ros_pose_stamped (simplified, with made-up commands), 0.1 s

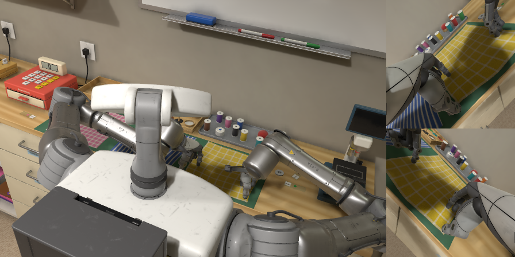R 523 -98 28, 0 0 -100, 96 27 0, 42, tips 14 21 134, 26 78 136, 6 80 136, -12 80 132. L 527 106 27, 0 0 -100, -97 25 0, 51, tips 11 -5 134, 17 -97 137, 7 -47 80, -10 -43 72. Base. Camera -366 -244 851, 77 30 -56, 41 -91 7
right_pose: {position: {x: 0.5225, y: -0.0979, z: 0.0278}, orientation: {x: 0.605, y: 0.796, z: 0.000, w: 0.000}}
right_gripper: {position: 0.0423}
right_thumb: {thumb_x: 0.0137, thumb_y: 0.0207, thumb_z: 0.1338}
right_index: {index_x: 0.0260, index_y: 0.0782, index_z: 0.1361}
right_middle: {middle_x: 0.0065, middle_y: 0.0801, middle_z: 0.1356}
right_ring: {ring_x: -0.0116, ring_y: 0.0804, ring_z: 0.1321}
left_pose: {position: {x: 0.5273, y: 0.1059, z: 0.0272}, orientation: {x: 0.612, y: -0.791, z: -0.001, w: 0.001}}
left_gripper: {position: 0.0512}
left_thumb: {thumb_x: 0.0111, thumb_y: -0.0050, thumb_z: 0.1341}
left_index: {index_x: 0.0165, index_y: -0.0973, index_z: 0.1367}
left_middle: {middle_x: 0.0067, middle_y: -0.0475, middle_z: 0.0802}
left_ring: {ring_x: -0.0104, ring_y: -0.0430, ring_z: 0.0715}
base: {forward: 0.0000, left: 0.0000, turn_left: 0.000}

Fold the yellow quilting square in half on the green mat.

right_pose: {position: {x: 0.5224, y: -0.0978, z: 0.0282}, orientation: {x: 0.606, y: 0.796, z: 0.000, w: 0.001}}
right_gripper: {position: 0.0493}
right_thumb: {thumb_x: 0.0137, thumb_y: 0.0180, thumb_z: 0.1343}
right_index: {index_x: 0.0250, index_y: 0.0832, index_z: 0.1351}
right_middle: {middle_x: 0.0066, middle_y: 0.0829, middle_z: 0.1351}
right_ring: {ring_x: -0.0115, ring_y: 0.0835, ring_z: 0.1318}
left_pose: {position: {x: 0.5274, y: 0.1058, z: 0.0272}, orientation: {x: 0.612, y: -0.791, z: 0.000, w: 0.000}}
left_gripper: {position: 0.0430}
left_thumb: {thumb_x: 0.0131, thumb_y: -0.0140, thumb_z: 0.1341}
left_index: {index_x: 0.0165, index_y: -0.0943, index_z: 0.1357}
left_middle: {middle_x: 0.0067, middle_y: -0.0475, middle_z: 0.0801}
left_ring: {ring_x: -0.0104, ring_y: -0.0430, ring_z: 0.0714}
